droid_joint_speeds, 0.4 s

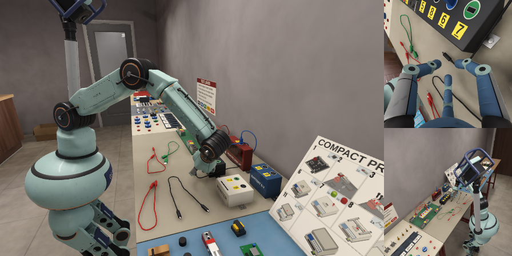R joints 37 52 77 37 80 33, 459 -200 57, -2 69 -73, 1 -73 -69, 32, tips 0 -24 147, 21 12 147, -21 12 146. Torso joints 287. Base. Camera 235 -915 499, 25 91 -33, 96 -27 -1

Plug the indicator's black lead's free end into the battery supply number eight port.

[-0.01, 0.00, 0.03, 0.01, -0.03, -0.01, 0.79, 0.000, 0.006, 0.002, -0.007, -0.005, 0.002, 0.005, -0.003, 0.000, 0.000, 0.000, 0.000, 0.000]
